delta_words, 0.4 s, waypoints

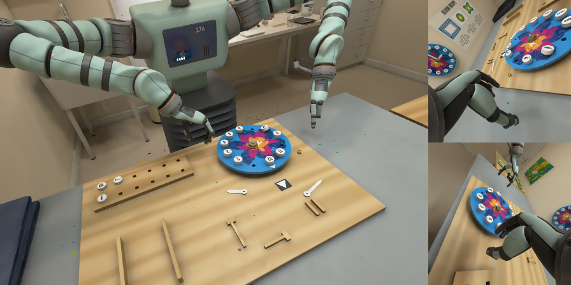R -85 389 513, 1 100 0, 99 -1 -12, 32, tips 13 17 105, 18 61 105, 3 61 105. L 262 401 589, 0 100 0, 28 0 96, 48, tips 13 2 103, 12 -80 105, 5 -37 62. Base. Camera 480, -7 62 78, 99 10 0

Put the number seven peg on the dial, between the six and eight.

R left 151 near 52 tipaway 0 open 1t500499500i500500500m500500500 L left 1 close 1t500500500i500500500m500500500 B500500500
